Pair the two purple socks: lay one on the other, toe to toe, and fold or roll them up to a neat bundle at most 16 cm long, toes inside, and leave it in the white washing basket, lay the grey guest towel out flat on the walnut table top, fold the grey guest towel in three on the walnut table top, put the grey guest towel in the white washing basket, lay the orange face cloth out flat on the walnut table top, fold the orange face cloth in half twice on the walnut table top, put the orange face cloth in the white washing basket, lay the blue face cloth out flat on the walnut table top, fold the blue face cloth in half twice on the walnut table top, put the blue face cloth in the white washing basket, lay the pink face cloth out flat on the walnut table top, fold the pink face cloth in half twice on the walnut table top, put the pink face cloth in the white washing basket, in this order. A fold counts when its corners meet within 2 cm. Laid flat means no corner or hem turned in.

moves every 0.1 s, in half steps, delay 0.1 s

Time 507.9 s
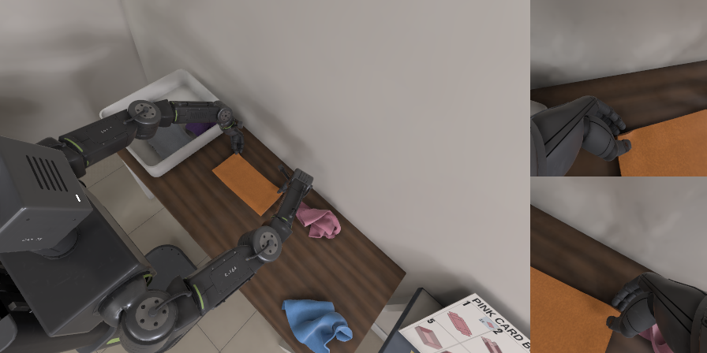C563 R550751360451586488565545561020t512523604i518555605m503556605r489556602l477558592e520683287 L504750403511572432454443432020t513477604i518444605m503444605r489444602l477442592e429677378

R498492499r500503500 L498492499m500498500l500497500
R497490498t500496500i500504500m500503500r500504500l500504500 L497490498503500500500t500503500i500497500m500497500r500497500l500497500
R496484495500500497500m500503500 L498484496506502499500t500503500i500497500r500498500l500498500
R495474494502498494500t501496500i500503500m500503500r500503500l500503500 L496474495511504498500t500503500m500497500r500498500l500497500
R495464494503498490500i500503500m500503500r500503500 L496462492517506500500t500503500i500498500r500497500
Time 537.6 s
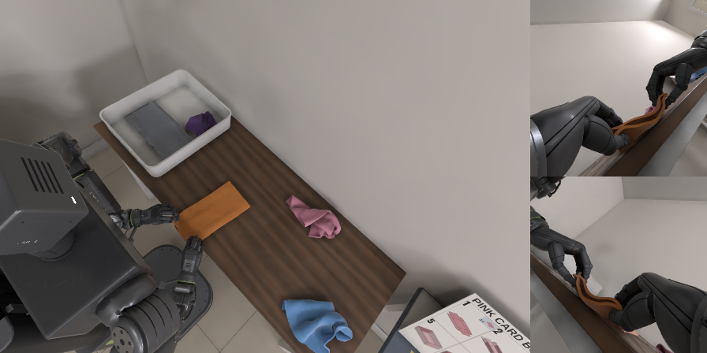C563 R468753305507554584510416553004t513533604i518550606m504549605r489545603l476546592e454712193 L450752324583554511447584489004t514467604i517450606m503451605r490456603l477454592e360706364

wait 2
R503494502496502502500 L506494502498500503500
R508486506493502502500 L510488507495498506500
R516474512488502506500 L516474515493498512500
R524464518483502510500 L524464521490498517500
R529456522479502514500 L531456526487498520500
R530454523476504515500 L532454527484496521500
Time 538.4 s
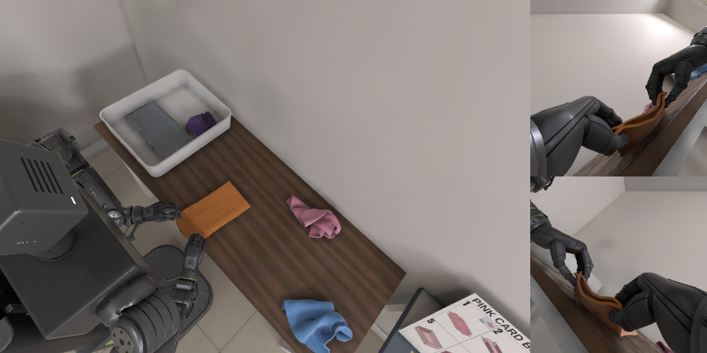C563 R471748308506561579514421560004t513533604i518550606m504549605r489545603l476546592e457712192 L453748327578561509440579484004t514468604i517450606m503452605r490456603l477454592e359702367

R532456524477504518500 L532456527483496522500
R532458524477504517500r500499500 L532458527482496524500
R532458524476504519500 L533458525482496524500
R532460524476506519500 L533460525479496524500
R532460524476506522500 L533460525479496524500
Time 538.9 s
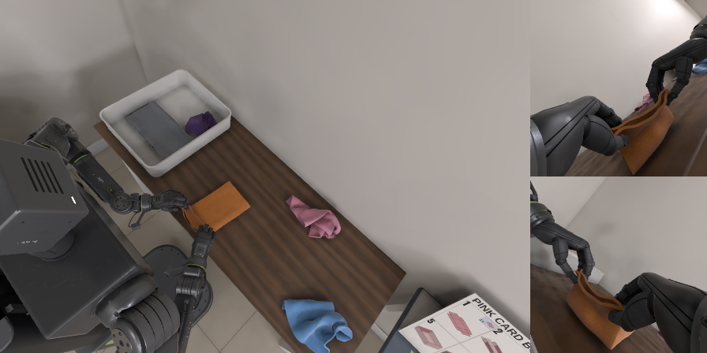C563 R479738313497576565527438574004t513532604i518549605m504548605r489545603l476546592e468714194 L461738333564577501427562471004t513468604i517451605m503452604r490456603l477454592e360696372

R531462526476506522500 L533462525479494524500t500494498m500502500
R531466526475506523500r500499499 L532466527478494526500t500495499m500501500
R531470526476508525500 L533470525478494526500
R532476524476508525500t501506498i499496499m500499500 L532476524478494526500m500501500l500501500
R530480523478508526500 L530480523476494525500t501492498i500505499m500502500r500501500
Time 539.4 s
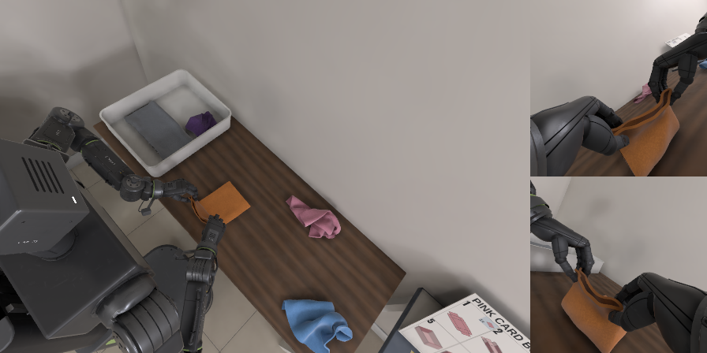C563 R485732319485585550541459582004t513532604i518549605m504548605r489544602l476546592e478720205 L468731339549587489418541459004t513468604i517451605m503452605r490456603l477455592e367691379

R529486522478508526500 L528486523476494525500t501491497i500506498m500503499
R527488521479508527500t501507498i500495499 L527488523476494522500t501489496i500507498l500501500
R527490521481510526500t501506499i500496499l501499500 L526490522476492522500t501487495i499507497m501504498r500501499e539470525
R526492519481510526500t501508497i500495498m500498499r500499500 L526492522476492522500t502485494i499508497
R526494519481510526500t501507498i500496499r500498500 L526494522476492522500t501487496i499507498r500501500
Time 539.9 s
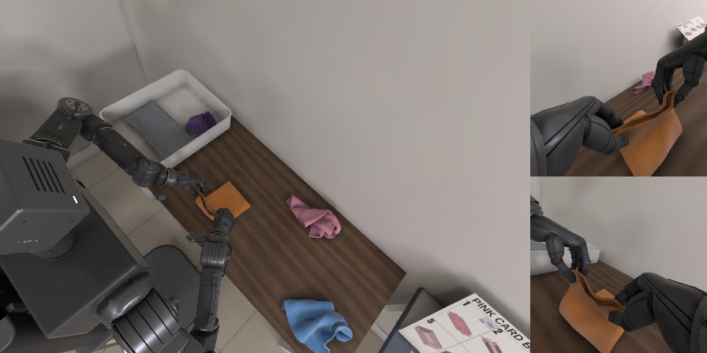C563 R491729324470588537553482583003t512532604i518548606m504548605r489544602l477545592e486724218 L474729344534590474416517449003t512468604i517452605m504453605r490457602l477456592e376685384

R526496519479510527500m500498500l500499500e545500554 L526496522479492522500t502486495
R527498521481510526500e557490548 L529498522479492522500t502485494i500508497
R527502521481512526500e563484543 L527502523477492523500t502487495i500507497m500504499l500501500
R529512522481512526500t501508498e561482539 L529510525476492522500t501491497i500505498m500502499
R530522523479512527500t501509497i499495498e556480535 L529520525477492523500t501493498i500504499m500502500
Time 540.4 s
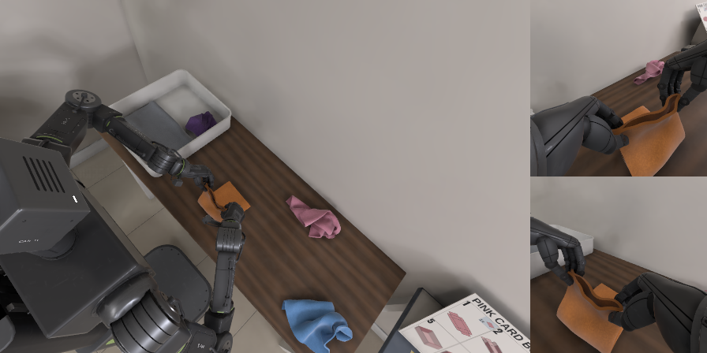C563 R497730328455585527561507579003t512531605i518548606m503547605r489543602l477544592e497723229 L480730349521589460418493443003t512468604i518452605m504453605r490458602l477457592e384680387

R530530523479512527500e553478533 L531530526477492523500
R532534521481512526500t502510497m500498499r501498500l500499500e549476532 L531536526477492523500t501491497
R532538521480512523500t502511496i500494498e546476532 L532536527478492523500t501489496i499506498m500503499r500501500
R532536524480510523500t503513496i500493498m500497499e543474535 L532536527479492522500t502487496m500504499
R533536525482510521500t503514495e542474537 L532534527480494520500t502486495i499507497m500504498
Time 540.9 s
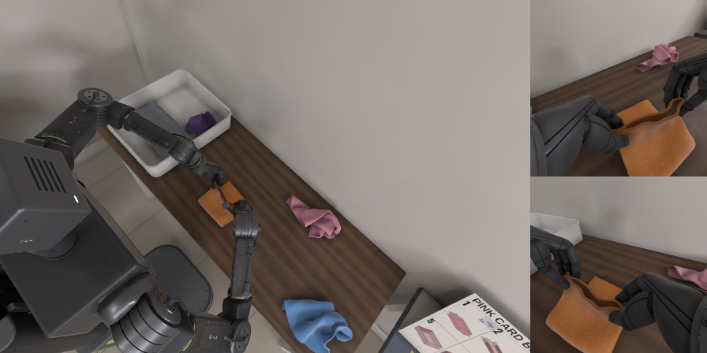C563 R503737333442579519563529572003t511532604i518548605m503546605r489543603l477543592e508717236 L486737354509584446424471442003t512469605i518453605m504453605r490458602l477457592e394680388

R532534524483508520500t503516494i499492497e538474536 L531534526483494520500t502484494i499508497m500504498
R526528519486506515500t503517494i499491497m500497499e530478530 L524526521486496515500m500505498
R519518512490504510500e522482521 L516518515491498508500
R509508504m500497498e513490512 L508508506496498505500t503484494
Rt503515495i500492497 L502504501t502488496i500506498m500503499
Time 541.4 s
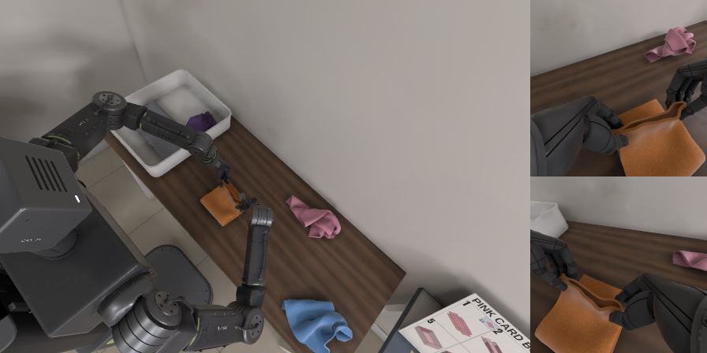C563 R509743338433573513562545564002t511532605i517548606m503546605r490543603l477543592e514713242 L492743359501577437431455444003t511468605i517453605m503453605r490459602l477457592e402681386

R498500499t502510497i500494498m500498499 Lt502492498i500504499m500502499
Rt502509497i500495498
hold
Lm501503499r500501500l500501500
L498498499
hold
R497498498
hold
L498498499
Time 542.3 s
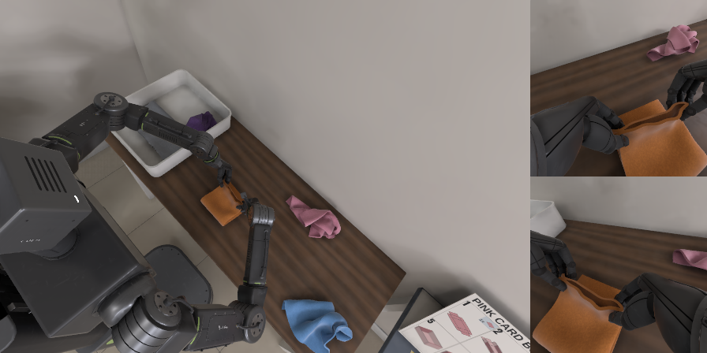C563 R508743338433573513562545564003t511532605i518548606m503546605r490543603l477543592e514713242 L492743359501577437431455443003t512469605i517453606m504453606r490459603l477458592e402681386

hold
hold
R502502501499500502500 L500500500499500502500
R503506502498502503500e511490508 L503504502498500503500
R507510508495502506500e515486514 L507512508496500505500
R513514512494504508500e517484520 L512518511494500508500
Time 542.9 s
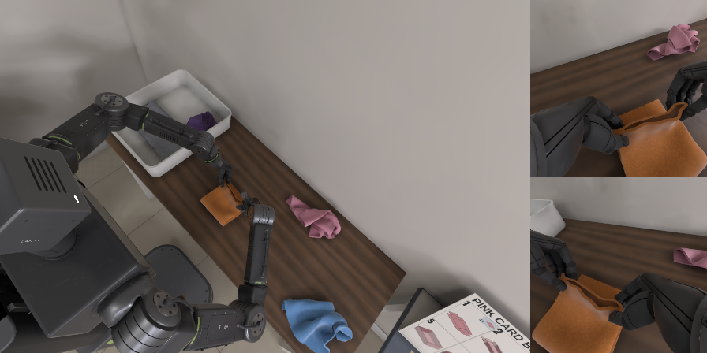C563 R509745339431572512561548563003t511532605i518548606m503546605r490543603l477543592e516712242 L492745360499576435432452444003t512469605i517453606m504453606r490459602l477458592e403681386

R516520515491504508500e513486525 L516522512493500510500
R516520515492504507500e512486527 L516520512493500510500
R512516511494504505500e512488521 L513516510495500506500
R510510507495502504500e511488516 L508510506496500505500
Re507492510
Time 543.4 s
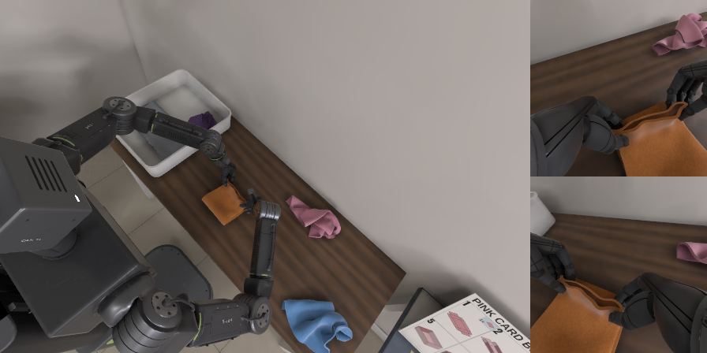C563 R512749341428569510560554559003t511532605i518548605m503546605r490543603l477543592e519709247 L495749362495573432435446447003t512469605i517453605m504453606r490459602l477458592e409683384

hold
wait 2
L500500500
R500500500e509492502 L500502500
R500502503e512488504 L502504501
R503504502e514486505 L500504503
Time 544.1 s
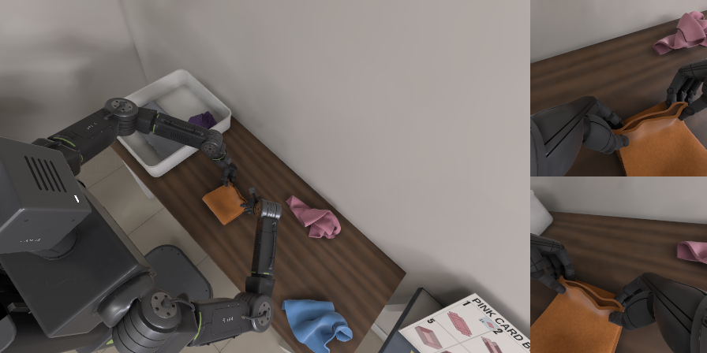C563 R513749342428569510560554559003t511532605i518548605m503546605r490543603l477543592e520707248 L496749363495573432435445447003t512469605i517453605m504453606r490459602l477458592e410684384

R505502504 L502502504
R505500504
R504498505t502507498i500496499m501499500r500500499l500501500 L503500502t501493498i500503499m500502499r500498500l500498500
R502498504t502501499i500499499m500501500r500504499l499505500 L503498502t501498499i500501500m500500499r500494500l500495500
R505498504t501497500i500502500m500504500r500508499l500507500 L505498504t501503500i500497500m500496500r500490500l500492500
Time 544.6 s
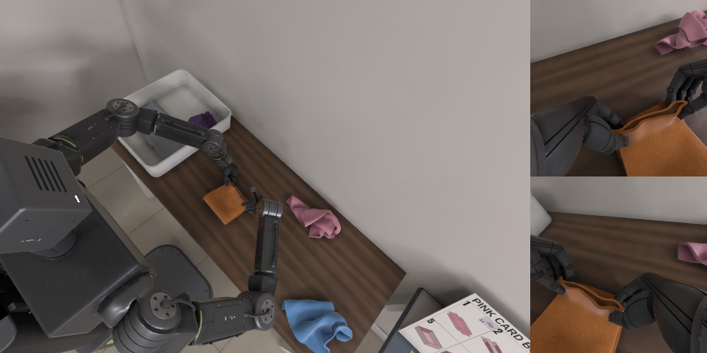C563 R514749343428569510560555558003t512531605i518548606m503547605r490543603l477544592e521706249 L497750364495573432435445447004t512469605i518453606m504453605r490458602l477457592e410684383

R505498504t501498500i499501500m500502500r500506500 L505496504t501501500i500499500m500499500r500494500l500495500
R505496504t501494500i499505500m500506500r500507500l500507500 L504496505t501506499i500493499m500494500r500493500l500492500
R502496504t501498500i500502500m500502500r500503500l500504500 L502496504t501502500i500498500m500499500r500498500l500496500
R502494504t500494500i500506500m500506500r500506500l500508500 L502496504t500506500i500494500m500494500r500493500l500493500
Rt500498500i500502500m500502500r500502500l500503500 L503496502t500502500i500498500m500498500r500497500l500497500
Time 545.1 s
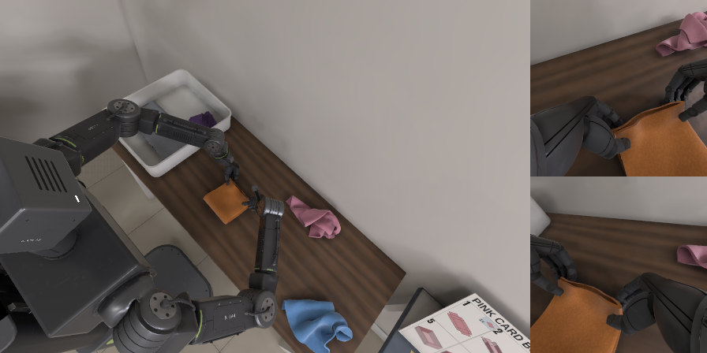C563 R515749344428569510560555558013t513527605i518552605m503552605r490552602l477553592e521706250 L498749365495573432435445447014t513474605i518447605m504448605r489448602l477447592e411684383

R502494501t500494500i500506500m500506500r500506500l500506500 L502494501t500506500i500495500m500494500r500494500l500493500
R500494500t500498500i500502500m500502500r500502500l500502500 L500492500t500501500i500499500m500499500r500499500l500498500
R500486500501500498500t500495500i500505500m500505500r500505500l500505500 L498486499501500498500t500504500i500496500m500496500r500496500l500496500
R498478499504500498500t500498500i500501500m500502500r500502500l500502500 L498480499504500495500t500502500i500498500m500498500r500498500l500499500
R497468498506500495500t500495500i500504500m500504500r500504500l500504500 L497468498506500492500t500503500i500497500m500497500r500497500l500497500
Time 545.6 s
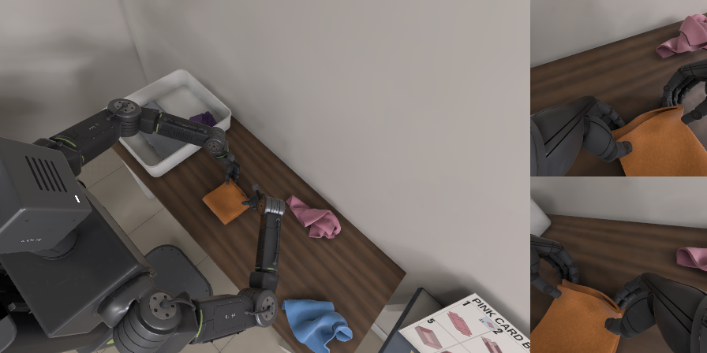C563 R515747344428569510560554559025t513521605i517558605m503559605r489559602l477561592e522705250 L498748365495573432435446447024t513479605i518442605m503442605r489442602l477440592e411683383

R498460496509500492500t500498500i500502500m500501500r500501500l500501500 L497458498507500490500i500499500
R498456496510500490500t500496500i500504500m500504500r500504500l500504500 L495454496508500489500t500502500i500498500m500498500r500498500l500498500
R495458496511500488500t500498500i500502500m500502500r500502500l500502500 L495456496510500487500
R495466496511500486500t500496500i500504500m500504500r500504500l500504500 L495464496510502487500r500499500l500499500
R496472495509498484500t500498500i500502500m500502500r500502500l500502500 L493472500511504488500t500502500i500499500m500499500r500499500l500498500e484480511
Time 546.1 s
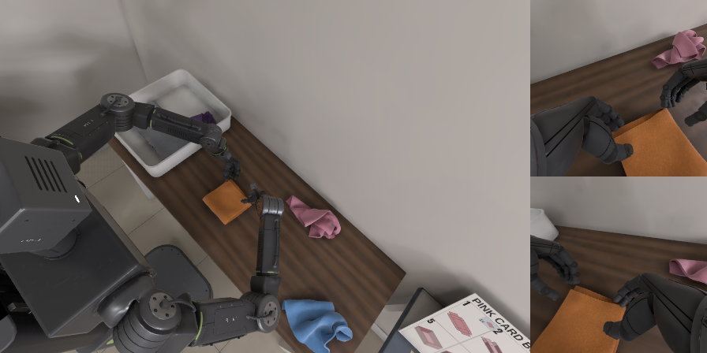C563 R515739344433573516564545562034t512516605i518563606m503563605r489563602l476565592e523704246 L498739365501578437431455443030t512482605i518439605m503439605r489439602l477438592e406679386

R495474494509494482500t500496500i500504500m500504500r500504500l500504500 L489476502514508488500e483482510
R496476492506490479500t500498500i500501500m500502500r500502500l500502500 L486476505518512489500i500499500m500499500r500498500
R496478489505486474500t500496500i500504500m500504500r500504500l501504500 L481478506521516488500i500499500m500499500
R494480488503484470500t500498500i500502500m500502500r500502500l501502500 L478478509524520488500t500501500i500499500m500499500l500499500
R494482485501484466500t500496500i500504500m500503500r500504500l500503500 L473480509526524489500i500499500m500499500
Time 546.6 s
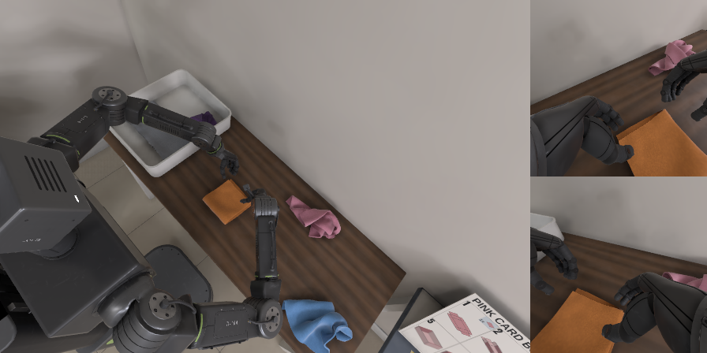C563 R515734342447584515566529569044t512511605i518568606m503568605r489568602l477570592e525702244 L495734367504586449422471445033t512483605i518438606m503438605r489437602l477436592e401675388

R493484482501484463500t500498500i500502500r500502500 L470484513528526489500t500502500i500499500m500499500r500499500l500499500
R492486481499482462500t500496500i500504500m500504500r500503500l500503500 L468488513530526487500
R493490482499482462500i500502500m500502500 L468490513530524487500
R494494485499486469500i500502500m500502500r500503500l500502500 L473492509523520490500
R496496489500492477500r500502500 L480496507518514493500
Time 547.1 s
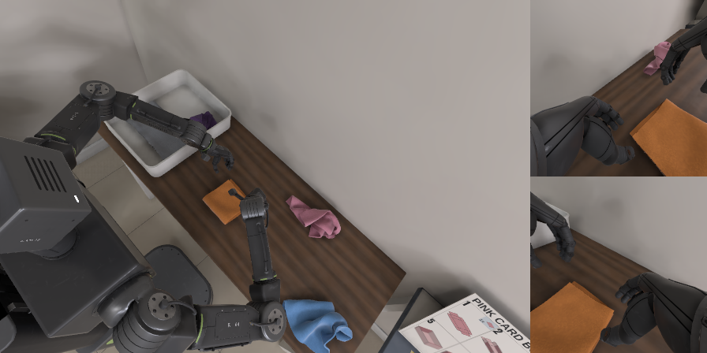C563 R515732339469595510563512577052t512507605i518571606m503571605r489572602l477574592e527700242 L489731370504594467411488455036t512485605i518437606m503437605r489436602l477435592e393673390

R498498493500496487500r500501500 L489498504
R498498496 L494500501504504498500
hold
hold
hold
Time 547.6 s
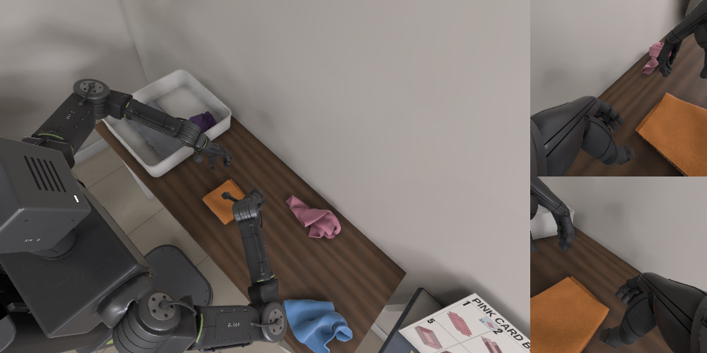C563 R514732338477597509562507578053t512507605i518572606m503572605r489573602l477575592e527700242 L487731371505596472409493460036t512485605i518437606m503437605r489436602l477435592e391673390

R488504503500502497500t500498500i500501500m500501500r500501500l500501500e507492510 L488498499504500498500
R474510508497504490500t500496500i500503500m500503500r500503500l500502499e509488524 L475498496509502494500
R451522515492506484500i500504500m500504500l500503499e506490552 L452498494520506490500
R432528524490510477500t501497500r500503500e508476582 L433498489528508483500
R425534526488510476500t501497500i500503500m500503500r500503500l500504499e522436610 L422498486530508480500
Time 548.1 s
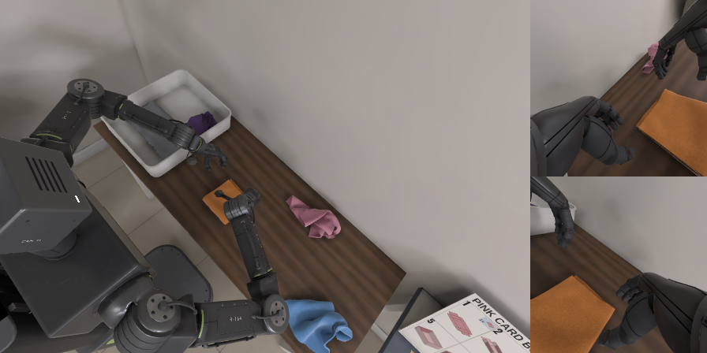C563 R508735340485599506565505576060t512503605i518576606m503576605r489576602l477577591e528698249 L481731371510598482408502462036t512485605i518437606m503437605r489436602l477435592e383673390

R436534522488510479500r500502500e528400622 L421500485528506479500
R462536511490510483500t500499500e520412600 L428502483524506481500
R479536504493508490500e502446570 L434502481522506481500
R487536500494506495500e495474546 L440502477520504483500
R487532500497504498500e492484537 L442504477519504482500
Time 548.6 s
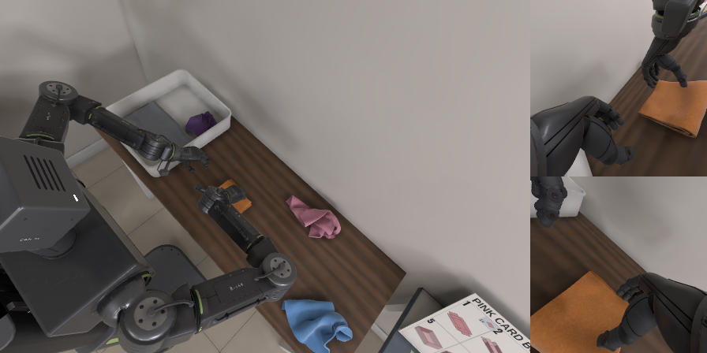C563 R499743344497600501570501571064t513501605i518578606m503578605r489578602l477578591e531683269 L465731368524597501408524468036t512485605i518437606m503437605r489436602l477435592e364674385

R488532499e491492528 L447506477516504482500
R490530500498502499500e490496523 L450508480515504484500
R493528500498502499500e490498520 L456508479511504486500
R496526499498502499500e492498517 L461510478508502489500
R498520499e495494516 L472508481504502491500
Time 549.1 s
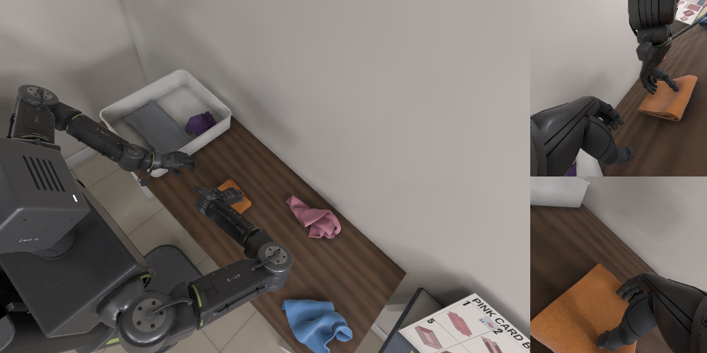C563 R497750344498600499572502570064t513501605i518578606m503578605r489578602l477578591e529682274 L455733364536593510411538474036t512485605i518437606m503437605r489436602l477435592e353674379

R500512497e498492513 L484506485503502492500
R500506497e500492507 L492502491
Rm501500500
hold
hold
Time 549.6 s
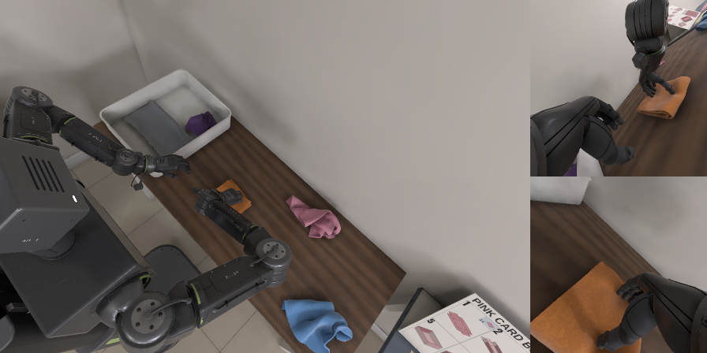C563 R497752344499600499572501569064t513501605i518578606m503578605r489578602l477578591e529680276 L453734363539591511412541475036t512485605i518437606m503437605r489436602l477435592e350674378

Ri500499499
hold
Rm500499501 L501500498
Rt500500499
hold
Ri500499501
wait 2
